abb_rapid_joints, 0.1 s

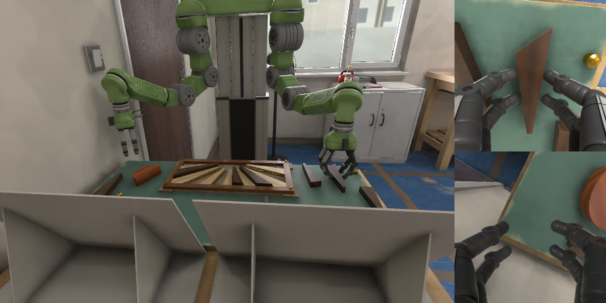R joints 31 -21 78 58 114 155 52, 420 -397 94, 0 0 -100, 85 52 0, 51, tips 19 -34 146, 18 34 146, -18 34 147, -18 -34 147. L joints 22 -14 68 54 128 138 18, 470 357 43, 1 0 -100, -6 100 0, 31, tips 18 23 146, 18 -23 147, -18 -23 147, -18 24 147. Torso joints 699. Base. Camera 1261 111 472, -90 -14 -41, -13 99 -4
T_ROB_R: MoveAbsJ [30.6,-20.6,77.8,58.4,114.3,154.8,51.9], vmax, fine, tool0;
T_ROB_R: g_MoveTo 51.2;
T_ROB_R: Set_thumb [18.8,-33.6,146.2];
T_ROB_R: Set_index [18.4,33.6,146.3];
T_ROB_R: Set_middle [-18.4,33.6,146.8];
T_ROB_R: Set_ring [-18.4,-34.2,146.8];
T_ROB_L: MoveAbsJ [22.5,-13.5,67.9,54.0,127.5,138.5,18.0], vmax, fine, tool0;
T_ROB_L: g_MoveTo 30.8;
T_ROB_L: Set_thumb [18.4,23.4,146.3];
T_ROB_L: Set_index [18.4,-23.4,146.6];
T_ROB_L: Set_middle [-18.4,-22.7,147.1];
T_ROB_L: Set_ring [-18.4,23.7,146.9];
Set_torso [699.2];
Set_base [0.0,0.0,0.0];

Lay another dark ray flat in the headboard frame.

T_ROB_R: g_MoveTo 51.0;
T_ROB_R: Set_thumb [18.8,-33.7,146.2];
T_ROB_R: Set_index [18.4,33.2,146.2];
T_ROB_R: Set_middle [-18.4,33.8,146.9];
T_ROB_R: Set_ring [-18.4,-34.4,146.8];
T_ROB_L: g_MoveTo 12.5;
T_ROB_L: Set_thumb [18.4,17.8,146.4];
T_ROB_L: Set_index [18.4,-16.8,146.1];
T_ROB_L: Set_middle [-18.4,-15.1,146.1];
T_ROB_L: Set_ring [-18.4,15.6,145.9];
